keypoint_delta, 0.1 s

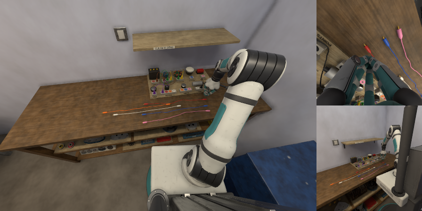R 395 641 575, -2 100 0, -99 -2 -11, 6, tips 0 -12 148, 7 -3 150, 5 9 152, -6 9 152, -7 -2 150. Base. Camera 724, 0 81 58, 100 0 0

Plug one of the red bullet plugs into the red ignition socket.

R503505499494500499506500500t500502497i498502498m495494497r506494496l502501498 B500500500
